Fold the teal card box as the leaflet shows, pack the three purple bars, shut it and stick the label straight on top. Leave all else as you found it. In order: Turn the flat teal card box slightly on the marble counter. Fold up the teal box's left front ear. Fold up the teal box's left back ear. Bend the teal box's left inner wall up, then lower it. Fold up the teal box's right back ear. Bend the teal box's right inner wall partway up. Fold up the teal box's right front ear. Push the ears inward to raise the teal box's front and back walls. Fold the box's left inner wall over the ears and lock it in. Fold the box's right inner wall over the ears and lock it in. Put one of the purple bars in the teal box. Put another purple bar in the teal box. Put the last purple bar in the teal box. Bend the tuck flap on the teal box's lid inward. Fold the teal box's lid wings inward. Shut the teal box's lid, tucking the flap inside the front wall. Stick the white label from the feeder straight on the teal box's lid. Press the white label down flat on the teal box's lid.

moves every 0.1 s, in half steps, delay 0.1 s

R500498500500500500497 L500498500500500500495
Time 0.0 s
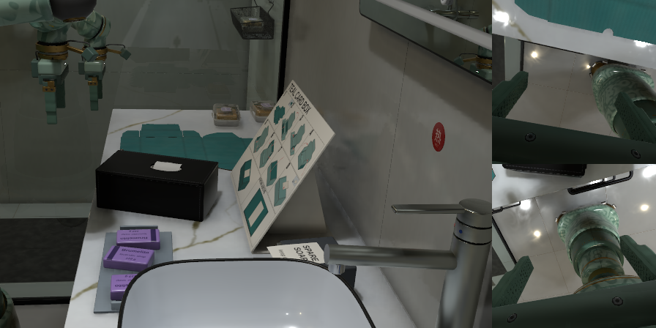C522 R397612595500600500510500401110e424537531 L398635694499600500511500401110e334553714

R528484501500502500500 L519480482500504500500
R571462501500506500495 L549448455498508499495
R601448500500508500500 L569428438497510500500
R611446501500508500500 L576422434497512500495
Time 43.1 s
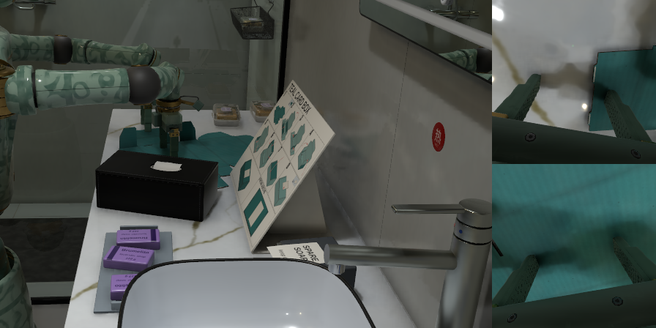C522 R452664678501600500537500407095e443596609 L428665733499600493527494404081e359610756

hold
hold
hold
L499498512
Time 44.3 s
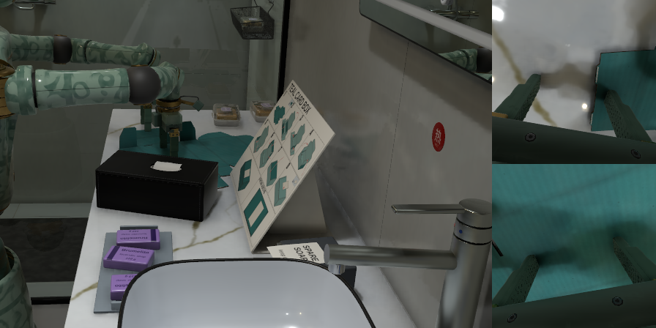C522 R452664678501600500537500407095e443596609 L428665734499600493527494404081e359610756

L505500491
hold
hold
hold
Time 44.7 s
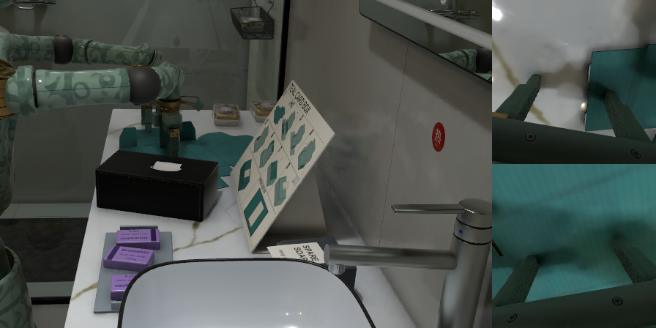C522 R452664678500600500537500407095e443596609 L428665732499600492526492404080e359610756

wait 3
L502504501
hold
hold
L497500512
L494498521
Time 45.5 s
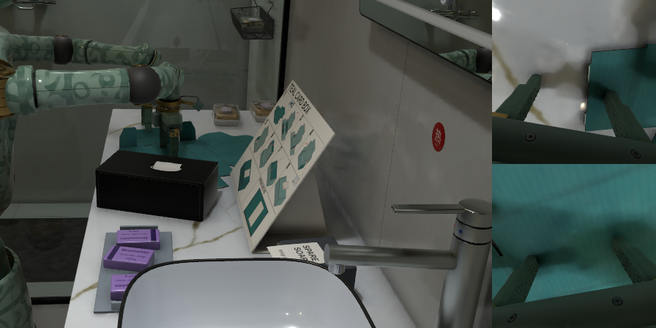C522 R452665678500600500537500407095e443596609 L428664733499600492526492404080e358610757

L497506518
L501516504
L504514495
L507514490
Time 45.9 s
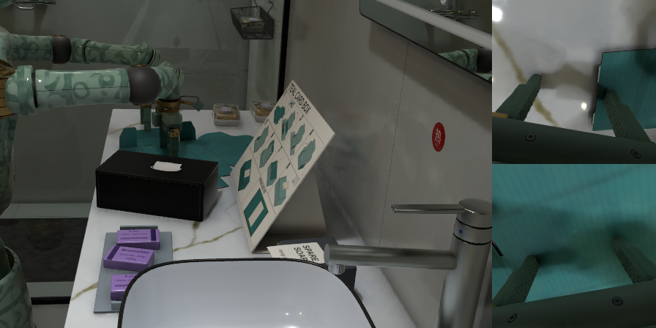C522 R452664678501600500537500407095e443596609 L427665735500600493526493404081e357610757

L508512486
L509512482
L507508483
L506504487
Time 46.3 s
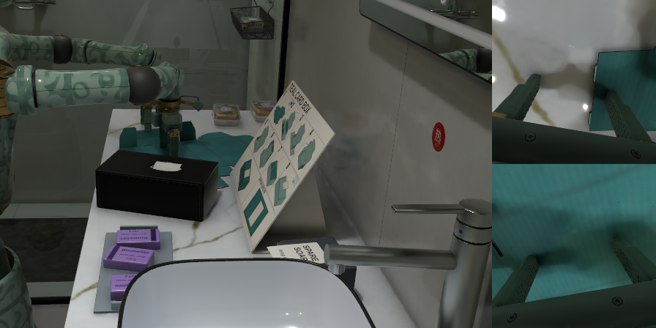C522 R452664678501600500537500407095e443596609 L428665733499600494527494404081e359610756

hold
hold
hold
L500502508
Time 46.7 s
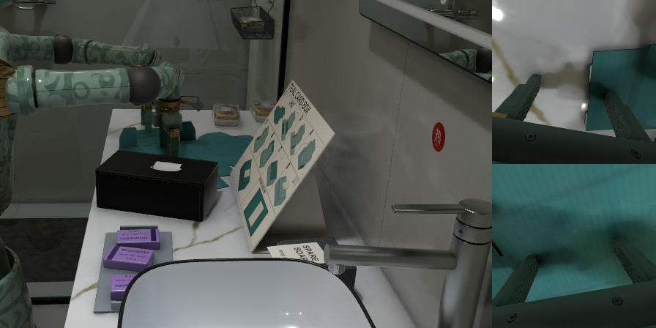C522 R452664678501600500537500407095e443596609 L428665733499600493527493404081e359610756

L495500517
L497508516
L501514504
L505516497
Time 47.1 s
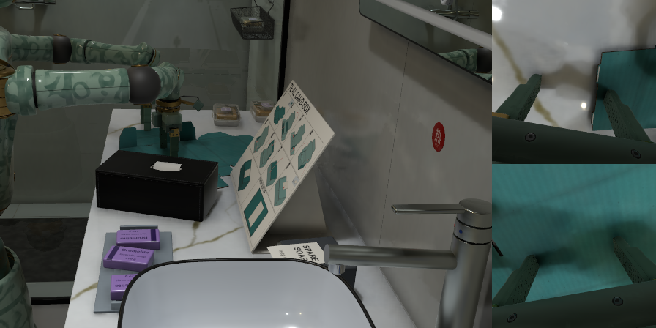C522 R452664678501600500537500407095e443596609 L427665735500600492526492404080e357610757

L507516492
L508516488
L509514484
L507510483
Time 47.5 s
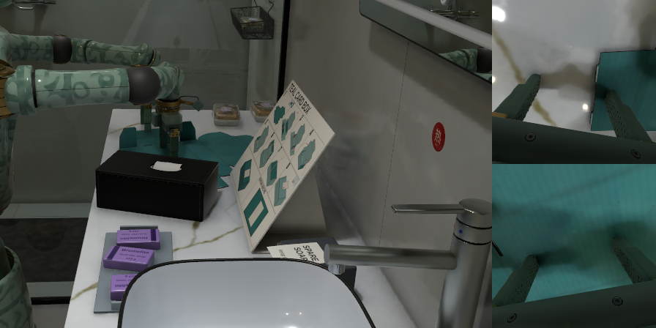C522 R452664678501600500537500407095e443596609 L427665735499600495527495404082e358610756

L506506485
hold
hold
hold
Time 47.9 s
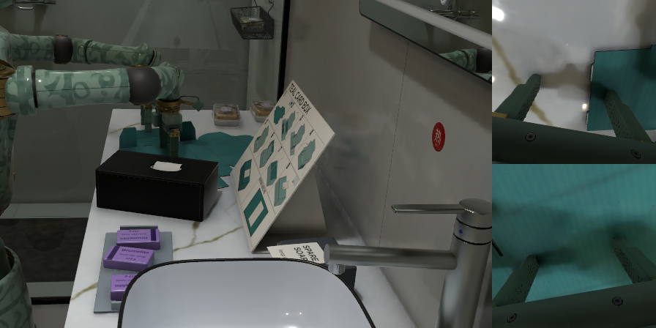C522 R452664678501600500537500407095e443596609 L428665733499600493527494404081e359610756

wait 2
L506504495
L506502495
L503500497
hold
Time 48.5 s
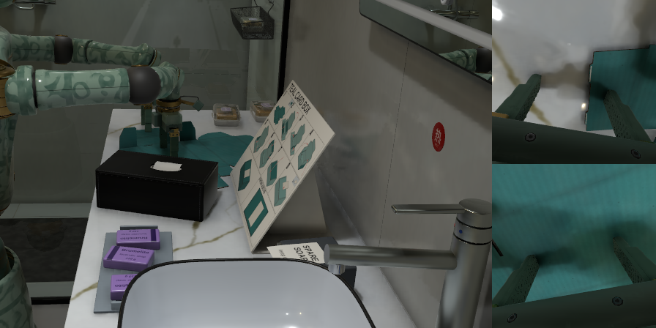C522 R452664678501600500537500407095e443596609 L428665733499600492526493404080e359610756

L502502501
hold
L504496501
R501520498 L502460501
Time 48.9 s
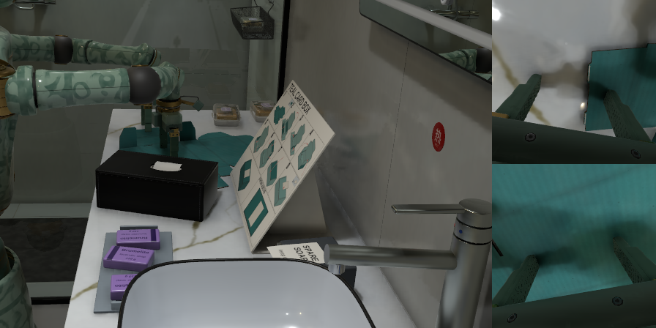C522 R452664678501600500537500407095e443596609 L428664732500600491526492404080e359609756

R501514498 L502422501
L503406497500494500500
R500514500 L505408491501486498500
R494514515 L507424483501478498500
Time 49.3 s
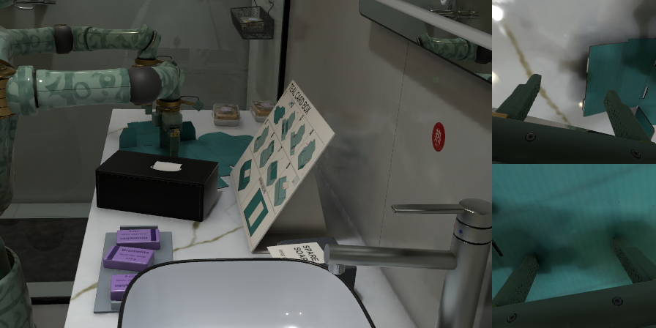C522 R452664678500600500537500407095e443596609 L429645732501600492531492405080e359598757

R487514532496502499500 L507444481501472498500
R481514543 L505472489501480498500
R479514544496504499500 L503492497
R480514542
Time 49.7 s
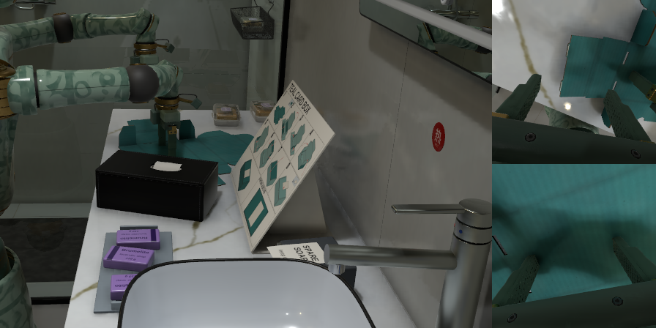C522 R449664686500600500536500407094e440596616 L430637728504600493543492410080e360593756

R481514538498502499500 L501502502
R485514525496502499500
R492514512
hold
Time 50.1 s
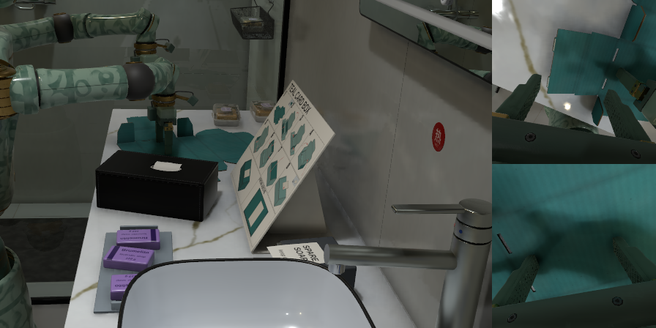C522 R447664691500600500534500406094e438597621 L430637729504600493543492410080e360593756

hold
R493514510
R488514521
R485514525
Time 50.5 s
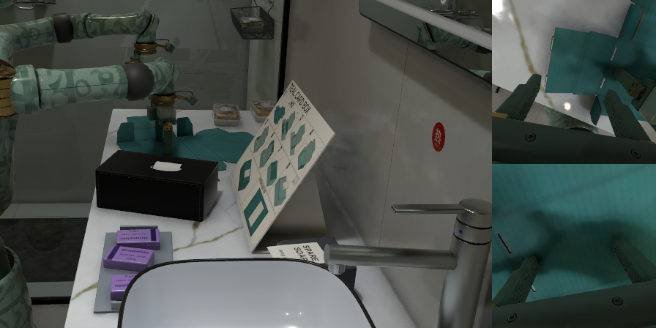C522 R446664693500600500534500406094e436597623 L430638729504600493543492410080e360593756

R485510523
R495488509496498499500
R509462492498496499497
R526434468500492500496
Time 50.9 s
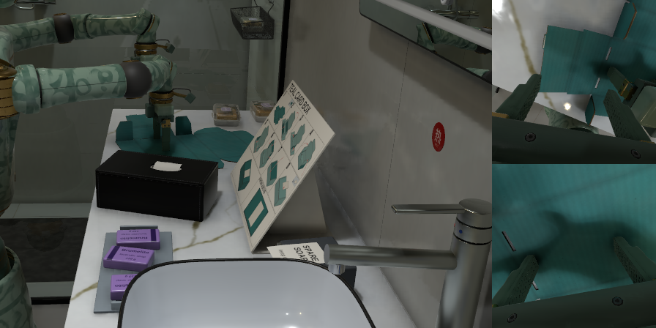C522 R446661695500600499536499407094e436595625 L430638729503600493543492410080e360593757

R537428450500488500494
R552440442502488501500 L499500498
R565460442503490503497 L502504494500500500505
R574484440503490505500 L516510467501500502500
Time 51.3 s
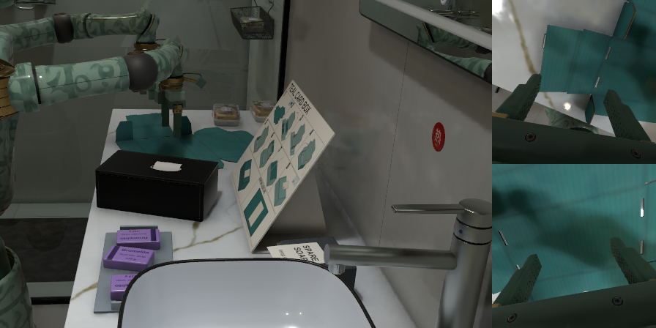C522 R457648683499600501543501410086e441589612 L430638729504600493543492410081e360593756

R578506439503492505497 L528516437505500504509
R582514440503492505500 L536518425506502502500
R582514440505492504497 L536520425506502502503e554510451
R579512442505492504500 L536522425506500502500e556512443
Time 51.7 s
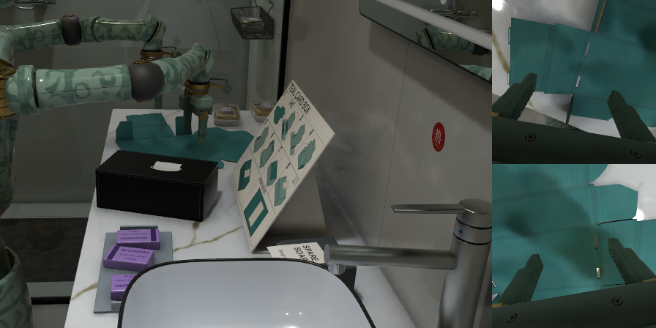C522 R474650670495600504549506413080e444594604 L437642714501600496543496410093e371593747

R574514444503494503500 L538522426506500502503
R545508465 L538522426505500504500
R514504487500498500500 L536522433506500502500
L520512460
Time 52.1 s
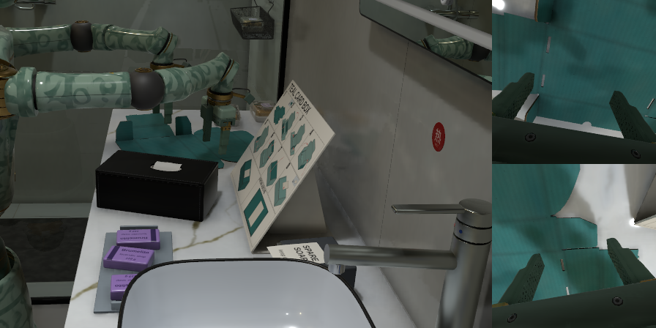C522 R485652662493600506552508415080e445596602 L446647698499600501543502410096e383595733

L506504485
hold
L498500499500500500500
L498498499
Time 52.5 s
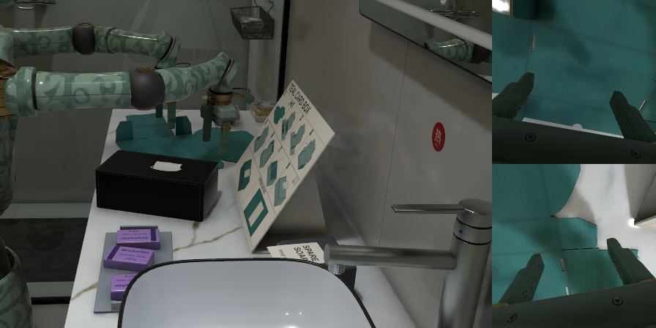C522 R485652663493600506552508415080e445596602 L447647697499600502543502410096e384595731

hold
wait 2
L498498499
L496496499
hold
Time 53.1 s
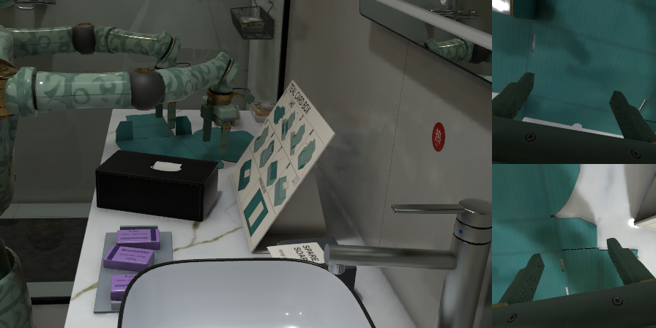C522 R485652663493600506552508415080e445596602 L447647697499600502543502410096e384595731

hold
hold
L498532499
R500502500 L498562501500502500500
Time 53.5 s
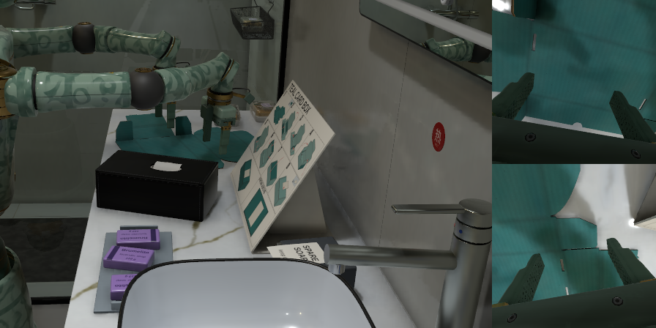C522 R485652663493600506552508415080e445596602 L446649696499600502543502410096e384596731

R498526499500502500500 L497574503
R495548496 L497570503500502500500
R495552496500502500500 L498552501
R497544497500502500500 L499532502
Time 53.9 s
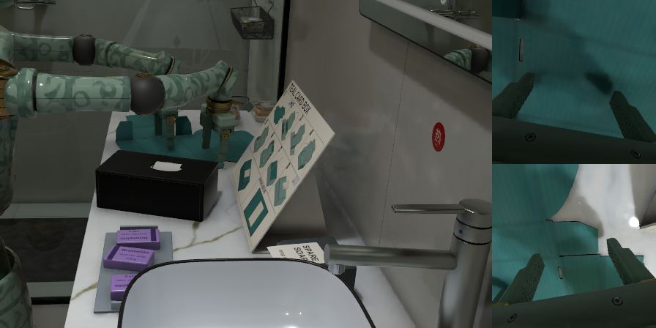C522 R484660662493600505551508414080e445601601 L446664697499600502541502409096e383605731

R496532499500502500500 L500520500
R498520501 L498522501
R498512506 L498524501
R497510512
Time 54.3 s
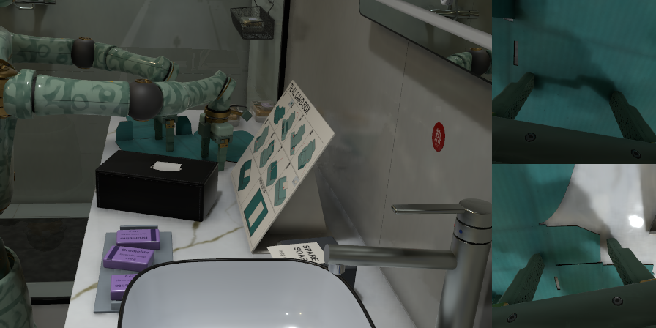C522 R483664662494600505550507414081e445603602 L446665697500600501541501409096e383606731

R494508515e500498508
R493508519e498496508
R493504517
R494500513
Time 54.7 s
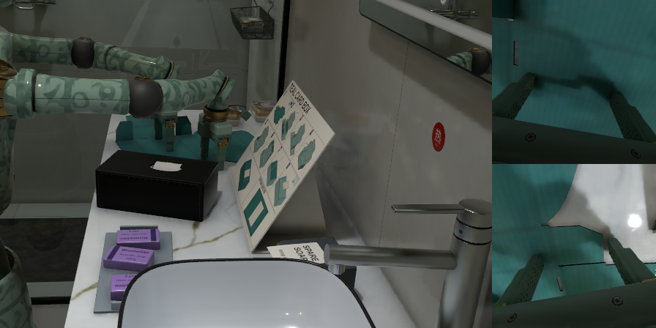C522 R483664664495600504549506413081e444602604 L446665697500600501541501409096e383606731

R497500510
hold
hold
R500498508510498486500
R500496506516500473500
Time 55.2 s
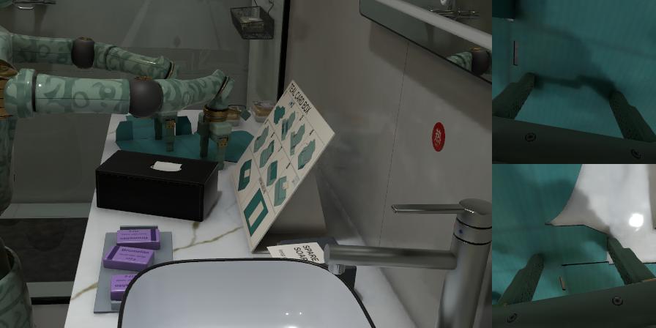C522 R483664664495600505549506413082e445601601 L446665697500600501541501409096e383606731

R500490506520504468500
R500488508518510472500
R501486511515520485500
R502482513511528499500
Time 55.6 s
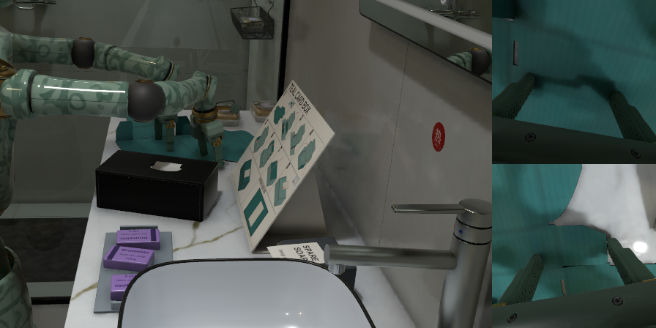C522 R483663665518597516546506411081e447600590 L446665697500600501541501409096e383606731

R500478515505518506500
R493474517500504508500
R490474520501498513500
R489476524501496519500
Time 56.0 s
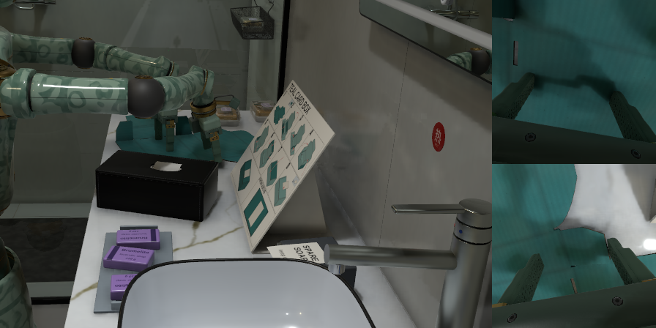C522 R483657666517597515537508407081e447597593 L446665697500600501541501409096e383606731

R486478527502492523500
R485480531503490526468
R484490535509492526500
R483502539514494525460
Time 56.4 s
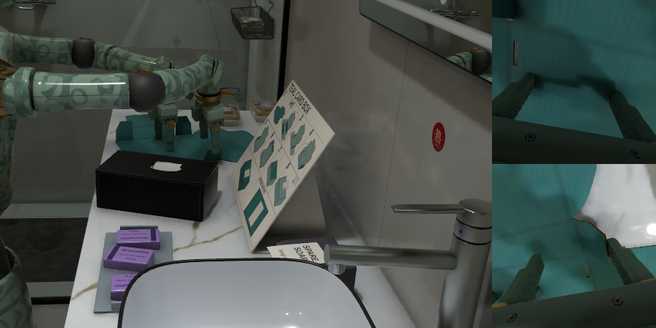C522 R480653672499599517539516410063e445597601 L446665697500600501541501409096e383606731

R485518537514496517480
R486530535514498510500
R489538530511500505500
R491542524
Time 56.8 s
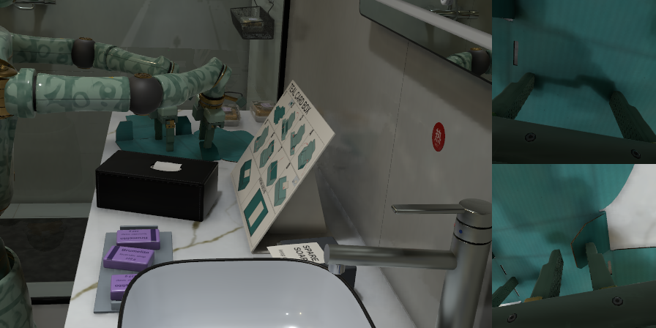C522 R477657680488596527539529413030e444603605 L446665697500600501541501409096e383606731

R496528513502500501500
R498510506
hold
R502498501
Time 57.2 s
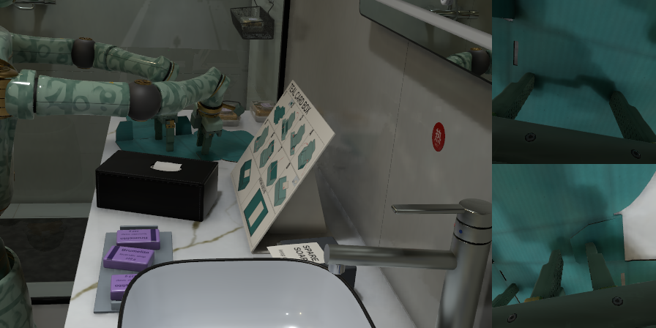C522 R476661682488595528539531413030e443604607 L446665697500600501541501409096e383606731

R502470499492500498500
R502440492485500494520
R501428467480500490500
R499432437476500489533e511436463
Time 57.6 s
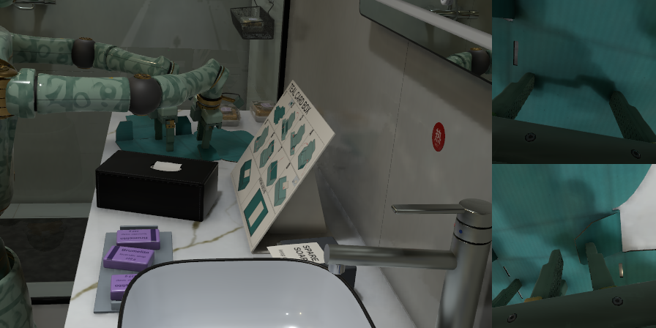C522 R476653680491597521540523411048e444597606 L446665697500600501541501409096e383606731

R499458410477500491500
R495490394485498496508
R490514389492494500500
R487524392495490503505
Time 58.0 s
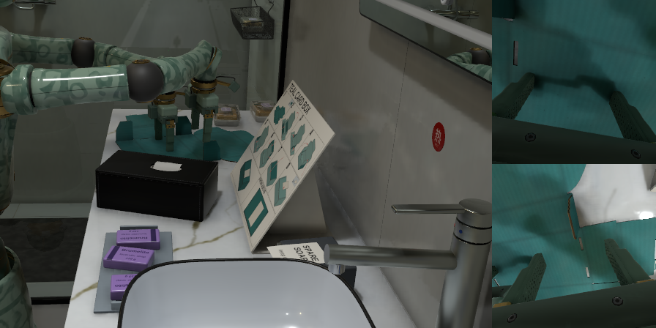C522 R474646661497600509542509410075e447591588 L446665697500600501541501409096e383606731

R484534397497488503500
R483544408497488503500
R489564438497492503500
R496578472
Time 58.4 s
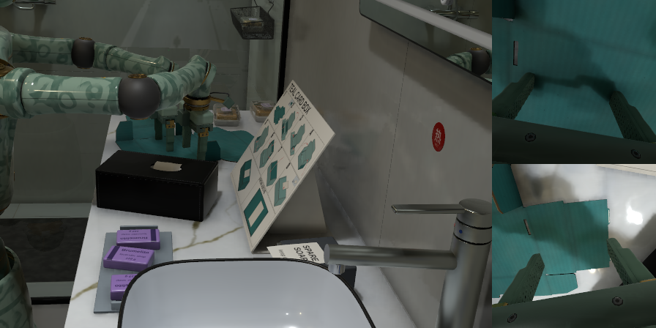C522 R470653640495600506549508413080e446596570 L446665697500600501541501409096e383606731

R498564493
R499538502
R498518508
R497510512
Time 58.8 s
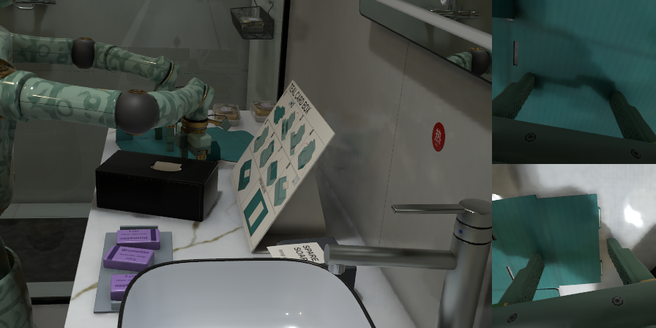C522 R470664638494600506550508413080e446600570 L446665697500600501541501409096e383606731

R494508515
R493508517
R496504513
R497502512
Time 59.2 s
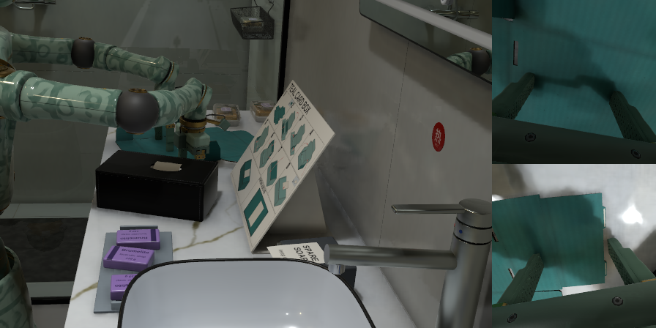C522 R469664640495600504549506413081e446600572 L446665697500600501541501409096e383606731

hold
R498502506503498503500
hold
hold
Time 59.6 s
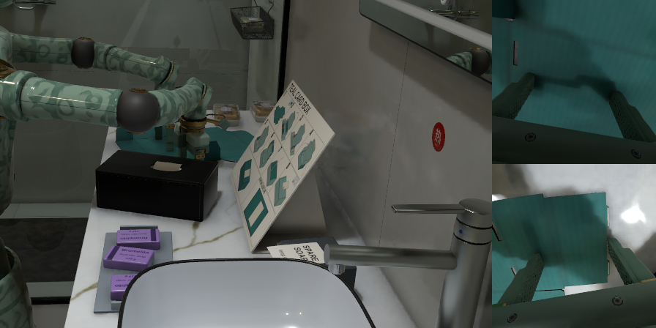C522 R469664640494600504549507413081e446600572 L446665697500600501541501409096e383606731

R500498506510498488500
R500494506516498473500
R498492506518498468500
R498492506518502468500
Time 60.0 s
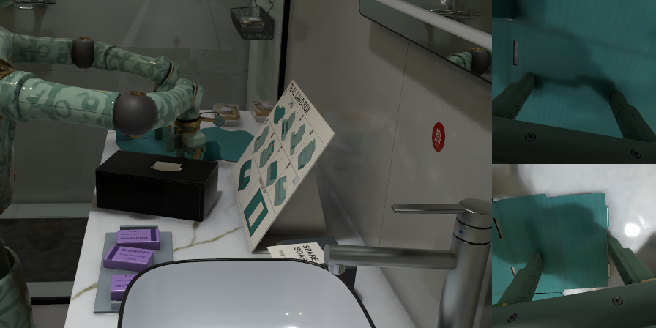C522 R469663640511599512551505414081e445601565 L446665697500600501542501409095e383606731

R500490508518510472500
R503490511518518480500
R503488511514524494500
R502484513512526503500
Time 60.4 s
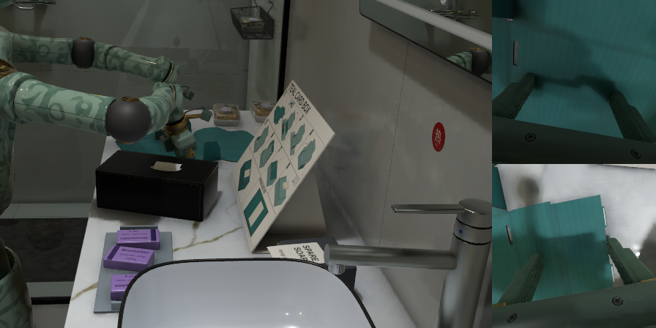C522 R470661641528594520541507409081e443601560 L446665697500600501542501409095e383606731

R499476512507516504500
R494466515503506503500
R490460520500500506500
R487458523497498510493
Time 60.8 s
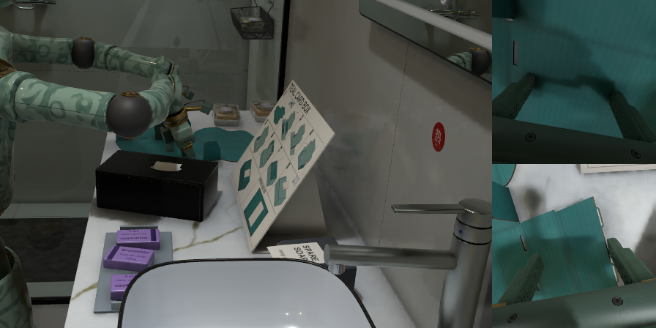C522 R469654643527594520535510407081e444598562 L446665697500600501541501409095e383606731

R486456527495496511500
R487458532495494511494
R487462532495496511500
R486466533494496513493
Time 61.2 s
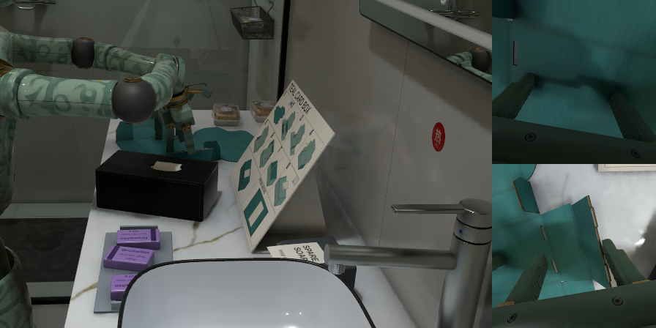C522 R466645649519597516537508407069e446592569 L446665697500600501541501409095e383606731

R485468537494494513500
R484472541496494513494
R481478543497496512500
R481484543496496507494
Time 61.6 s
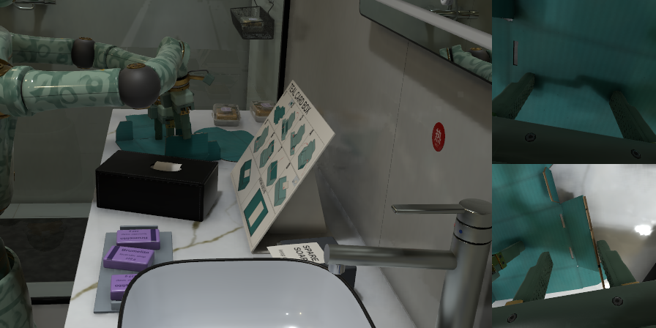C522 R463639657510599513539508408057e446587579 L446665697500600501541501409095e383606731

R482490541496496507500
R482494532495496509510
R485496485492498512500
R483496435489500516507
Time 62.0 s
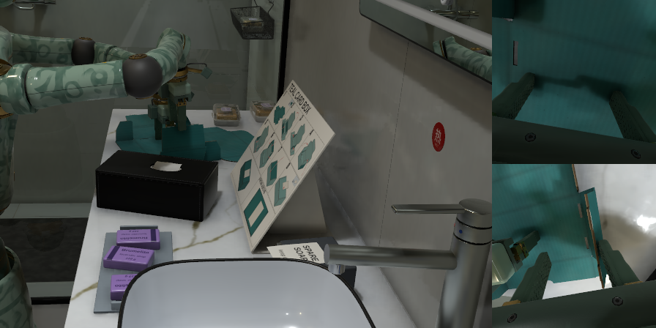C522 R459637661503600509541507409062e446585585 L446665697500600501541501409095e383606731

R466502417
R448514429498498506509
R442536448499494504500
R447558466499492504503
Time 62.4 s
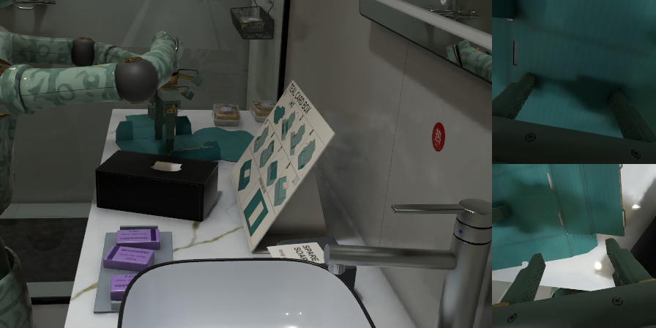C522 R448640646497600506542507410077e445585571 L446665697500600501541501409095e383606731

R463576485500488506500
R482586497500486506500
R495586503499490504500
R499576504
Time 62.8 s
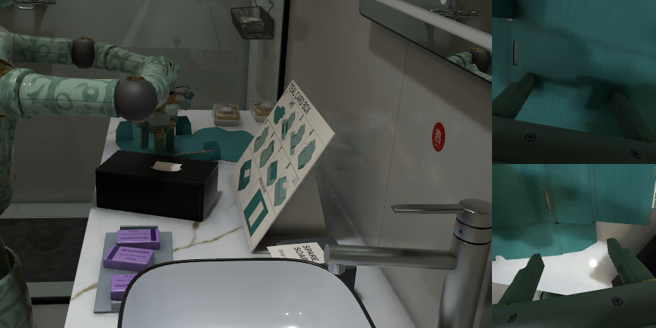C522 R443658644494600505550508414080e446596570 L446665697500600501541501409095e383606731

R499552502
R499530502
R500512506
R497508512
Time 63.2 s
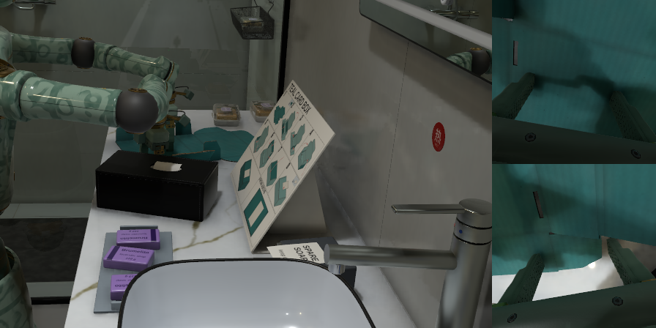C522 R443664644494600505550507414081e446600571 L446665697500600501541501409095e383606731

R496508515
R495506517
R496504515
R497500510
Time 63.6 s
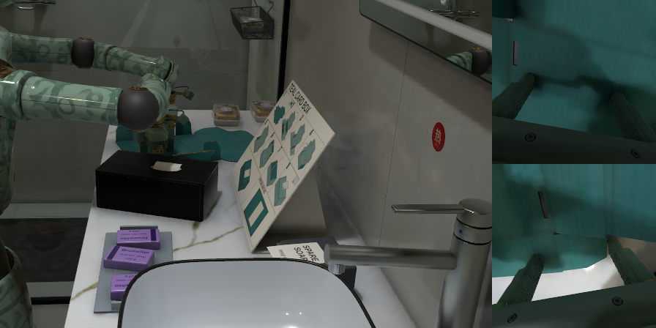C522 R442664646495600503549505413082e446599573 L446665697500600501541501409095e383606731

hold
hold
R500496506512498489500
R501494504518498474500
R500492506520504468500
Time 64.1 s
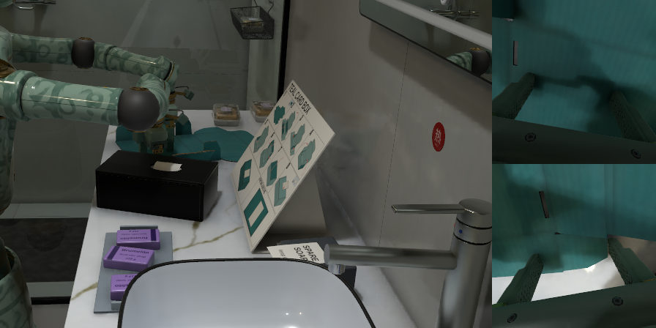C522 R442664646501600508550506414082e446600570 L446665697500600501541501409095e383606731

R502490509518510472500
R503486511515520485500
R504482514511528499500
R500478515505520506500
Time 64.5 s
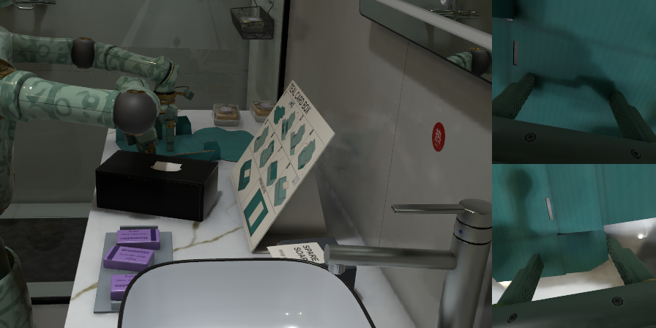C522 R443662647519597517541507409081e446599568 L446665697500600501541501409095e383606731

R496474515500506506500
R490474520501498513500
R489474524501494519500
R486476527502492523500
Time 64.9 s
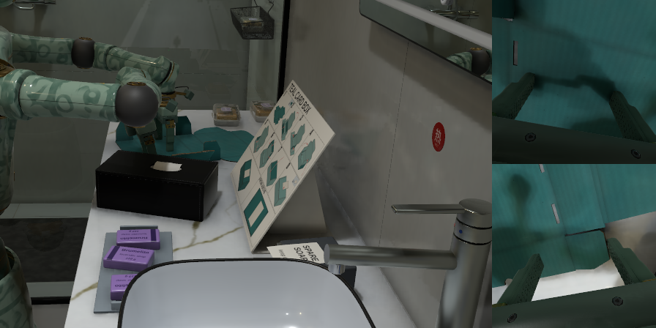C522 R442656649514598515537509407082e446595571 L446665697500600501541501409095e383606731

R485478531505490526468
R486490535509492526500
R484504539514494525460
R484520539515496519480
